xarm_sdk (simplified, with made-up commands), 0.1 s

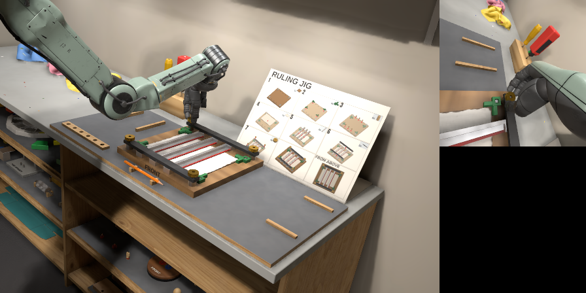R 725 15 840, -2 -1 -100, 56 83 -2, 22, tips 19 36 148, 31 77 150, 8 77 150, -13 49 78. Base. Camera -349 -937 1406, 72 55 -42, 64 -76 12
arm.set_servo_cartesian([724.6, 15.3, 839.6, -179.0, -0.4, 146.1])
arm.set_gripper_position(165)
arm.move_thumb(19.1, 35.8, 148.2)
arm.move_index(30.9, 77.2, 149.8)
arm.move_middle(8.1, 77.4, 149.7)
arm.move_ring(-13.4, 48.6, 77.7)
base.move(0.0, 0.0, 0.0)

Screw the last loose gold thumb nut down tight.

arm.set_servo_cartesian([724.1, 16.3, 839.6, -179.1, -0.1, 127.1])
arm.set_gripper_position(50)
arm.move_thumb(20.8, 46.1, 146.0)
arm.move_index(30.1, 71.5, 148.9)
arm.move_middle(8.1, 71.8, 147.8)
arm.move_ring(-13.4, 48.6, 74.7)
base.move(0.2, 0.0, 0.0)
